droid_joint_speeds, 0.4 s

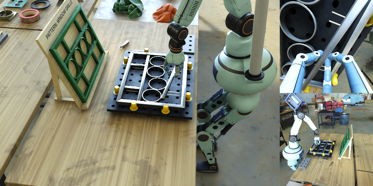R joints -33 16 130 -10 27 -127, 285 200 86, 1 0 -100, -98 19 -1, 10, tips 0 -18 147, 6 8 143, -6 8 143. Torso joints 271. Base. Camera 270 1486 1098, 11 -74 -67, -99 -14 -1

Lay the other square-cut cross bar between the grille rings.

[0.00, 0.03, 0.00, -0.01, -0.02, 0.01, 1.00, 0.000, 0.000, 0.000, 0.000, 0.000, 0.000, 0.000, 0.000, 0.000, 0.000, 0.000, 0.000, 0.000]
